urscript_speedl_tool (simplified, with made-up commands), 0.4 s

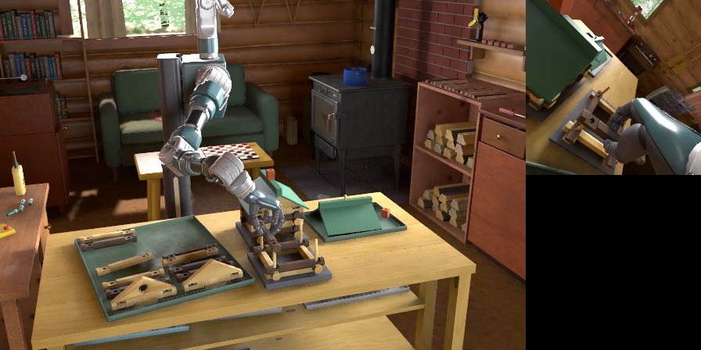R -2 686 1451, 4 100 -8, 96 -1 29, 17, tips 15 30 124, 23 62 125, 6 62 125, -10 43 56, -22 42 51. Base. Camera 810, -1 34 94, 100 2 0

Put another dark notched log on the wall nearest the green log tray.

speedl(in_tool([0.003, -0.003, 0.024, -0.01, -0.02, 0.00]), a=5)
rq_move(249)
set_thumb([0.000, 0.000, 0.000])
set_index([0.000, 0.000, 0.000])
set_middle([0.000, 0.000, 0.000])
set_ring([0.000, 0.000, 0.000])
set_little([0.000, 0.000, 0.000])
set_base([0.000, 0.000, 0.000])
